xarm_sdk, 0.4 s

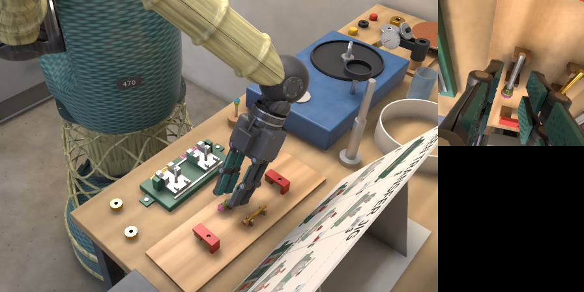R 612 117 46, 20 -46 -87, 91 41 0, 28. Camera 1137 -105 697, -68 25 -68, 34 94 1
arm.set_servo_cartesian([611.8, 117.0, 46.2, 179.9, 30.0, 113.8])
arm.set_gripper_position(213)

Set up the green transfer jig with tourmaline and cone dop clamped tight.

arm.set_servo_cartesian([611.2, 116.3, 46.1, 179.9, 29.9, 113.8])
arm.set_gripper_position(14)
